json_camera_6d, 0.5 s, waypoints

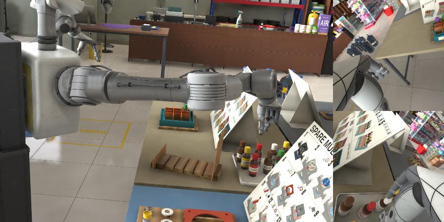R 365 69 1427, -8 94 32, 62 -21 76, 17, tips 15 28 135, 17 74 135, 7 47 80, -11 43 71. L -407 -263 1961, -7 95 32, -79 14 -60, 104, tips 9 10 133, 25 -112 135, 7 -113 135, -11 -113 131. Base. Camera 655, 7 -94 -32
{"right": {"position": [0.365, 0.069, 1.427], "rotation": [-0.784, -0.256, 0.565, 0.616, -0.208, 0.760], "gripper": 0.017, "thumb": [0.015, 0.028, 0.135], "index": [0.017, 0.074, 0.135], "middle": [0.007, 0.047, 0.080], "ring": [-0.011, 0.043, 0.071]}, "left": {"position": [-0.407, -0.263, 1.961], "rotation": [0.607, 0.296, -0.737, -0.791, 0.138, -0.596], "gripper": 0.104, "thumb": [0.009, 0.010, 0.133], "index": [0.025, -0.112, 0.135], "middle": [0.007, -0.113, 0.135], "ring": [-0.011, -0.113, 0.131]}, "base": [0.000, 0.000, 0.000]}

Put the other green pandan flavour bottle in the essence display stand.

{"right": {"position": [0.434, 0.122, 1.414], "rotation": [-0.793, -0.249, 0.557, 0.605, -0.215, 0.766], "gripper": 0.017, "thumb": [0.015, 0.027, 0.135], "index": [0.016, 0.074, 0.135], "middle": [0.007, 0.047, 0.080], "ring": [-0.011, 0.043, 0.071]}, "left": {"position": [-0.407, -0.263, 1.961], "rotation": [0.607, 0.296, -0.737, -0.791, 0.137, -0.596], "gripper": 0.104, "thumb": [0.009, 0.010, 0.133], "index": [0.025, -0.112, 0.135], "middle": [0.007, -0.113, 0.135], "ring": [-0.011, -0.113, 0.131]}, "base": [0.000, 0.000, -0.001]}
